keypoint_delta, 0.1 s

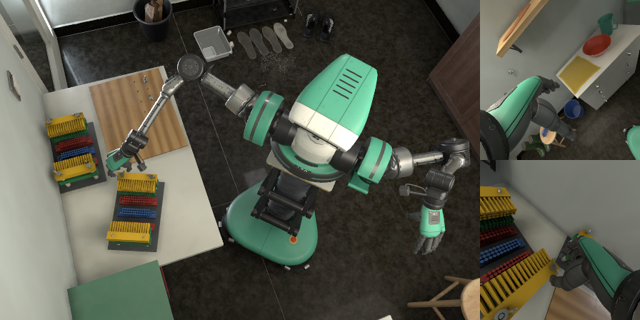R -370 1601 653, 1 100 1, -92 1 -39, 27, tips 15 18 125, 15 76 125, 6 44 74, -10 40 66, -22 39 60. L 646 1284 340, -1 100 -1, -7 1 100, 96, tips 15 12 123, 21 -106 124, 4 -106 125, -13 -107 122, -28 -104 102. Base. Camera 1766, 6 91 41, 100 -7 0

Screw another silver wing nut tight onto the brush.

R498498500488501506508501490t499501499i500500500m500500500r500500500l500500500 L500500499 B500500500
